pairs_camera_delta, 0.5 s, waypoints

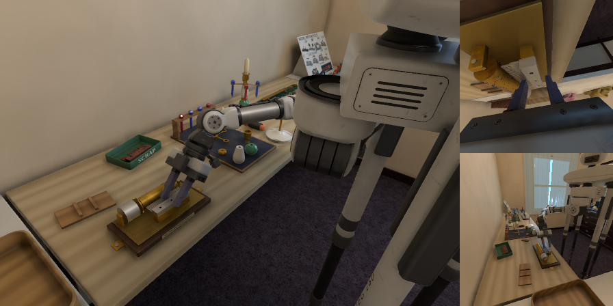R -152 116 704, -45 89 -5, 78 37 -50, 36. Base. Camera 1348, 5 -84 -54

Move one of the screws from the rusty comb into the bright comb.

position x=-37 y=-63 z=+21 rotation rx=+15.4 ry=-15.8 rz=-4.9 grip=-12 | base forward=+0 left=+0 turn_left=+0.0
